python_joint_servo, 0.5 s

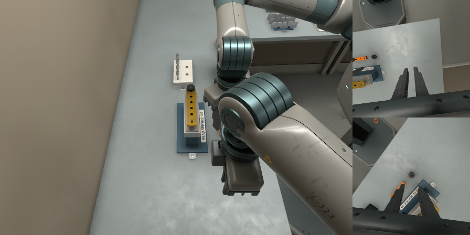R joints 105 11 -93 98 -75 88 -35, 538 44 134, 0 0 -100, 85 52 0, 40. L joints 122 48 -102 102 113 -97 53, 564 286 240, 0 0 -100, 0 100 0, 16. Torso joints 551. Base. Camera 647 477 729, 5 -61 -79, -100 -1 -5
right.servo_j([1.837, 0.199, -1.617, 1.719, -1.313, 1.536, -0.609])
right.gripper.move(0.040)
left.servo_j([2.134, 0.835, -1.787, 1.786, 1.976, -1.689, 0.933])
left.gripper.move(0.016)
torso.move(0.551)
base.move(0.000, 0.000, 0.000)

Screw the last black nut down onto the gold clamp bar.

right.servo_j([1.688, 0.161, -1.586, 1.747, -1.457, 1.557, -1.831])
